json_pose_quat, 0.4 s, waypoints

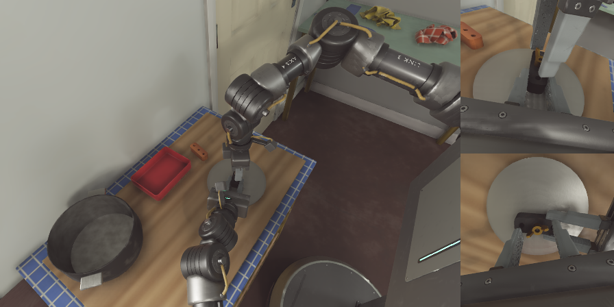R 546 -41 77, 0 0 -100, -60 80 0, 45. L 537 -17 48, 30 -89 -34, -95 -32 0, 26. Base. Camera 339 349 706, 32 -54 -78, -85 -53 2
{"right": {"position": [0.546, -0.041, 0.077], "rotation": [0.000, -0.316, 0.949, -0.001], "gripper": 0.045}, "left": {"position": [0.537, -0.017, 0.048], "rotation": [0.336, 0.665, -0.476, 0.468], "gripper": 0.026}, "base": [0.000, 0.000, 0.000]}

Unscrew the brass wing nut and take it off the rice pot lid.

{"right": {"position": [0.546, -0.041, 0.072], "rotation": [0.000, -0.015, 1.000, -0.002], "gripper": 0.005}, "left": {"position": [0.537, -0.017, 0.046], "rotation": [0.335, 0.665, -0.477, 0.466], "gripper": 0.000}}
